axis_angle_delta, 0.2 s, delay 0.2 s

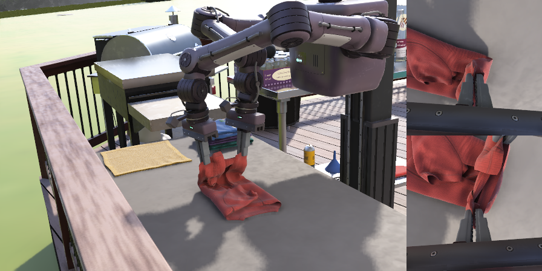R 400 43 907, 14 0 -99, 40 -91 6, 4. L 523 45 907, -10 0 -99, 21 -98 -2, 4. Base. Camera 990 1214 1375, -35 -89 -30, -92 39 -7

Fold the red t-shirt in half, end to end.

right position: 0.0 0.0 0.0; rotation: 0.54 0.58 0.61 0.1; gripper: 0.0
left position: 0.0 0.0 0.0; rotation: 0.89 0.04 -0.46 0.1; gripper: 0.0
base: 0.0 8.8 -0.1
